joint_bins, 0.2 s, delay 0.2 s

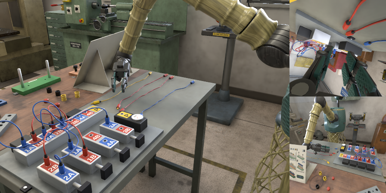R joints 141 46 -59 94 65 -94 20, 450 -749 101, 63 68 -37, -73 68 -1, 33. Torso joints 636. Camera 1036 171 548, -57 -71 -42, -77 63 -1

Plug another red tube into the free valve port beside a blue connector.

129 130 128 131 130 129 126 74 128
